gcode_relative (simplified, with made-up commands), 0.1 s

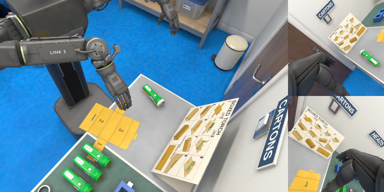R 568 -28 326, 0 0 -100, 100 0 0, 81, tips 13 -10 103, 18 89 104, 3 90 105, -11 90 102, -24 88 86. L 405 399 326, 0 0 -100, -100 0 0, 81, tips 13 10 103, 18 -89 104, 3 -90 105, -11 -90 102, -24 -88 86. Base. Camera 865 -252 917, -34 41 -84, 69 72 8

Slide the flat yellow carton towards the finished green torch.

T2 M100 (middle) 0.0 2.0 0.0
